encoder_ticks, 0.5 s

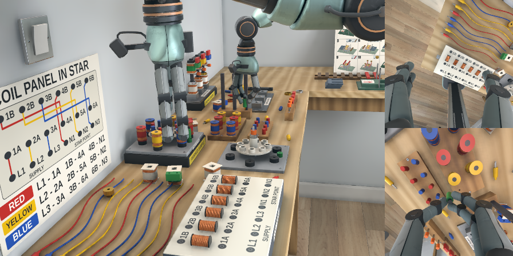R joints -23 58 81 61 -61 40, 299 -583 899, 1 -1 -100, 66 -75 2, 2, tips 0 -10 145, 12 13 147, -12 4 145. L joints 39 -13 69 -11 -109 95, 598 128 1081, 0 0 -100, 0 -100 0, 126, tips 0 75 145, 12 -74 147, -12 -74 147. Torso joints 915. Base. Camera 639 792 1288, -10 -94 -32, -99 13 -5
1784,2705,2966,2738,1351,2504,2,0,-10,145,12,13,147,-12,4,145,2495,1894,2836,1923,808,3130,126,0,75,145,12,-74,147,-12,-74,147,915,0,0,2048

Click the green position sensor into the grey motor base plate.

1623,2702,3250,2592,1353,2988,0,0,-5,143,12,4,144,-12,4,145,2495,1894,2836,1923,808,3130,126,0,75,145,12,-74,147,-12,-74,147,915,0,0,2048
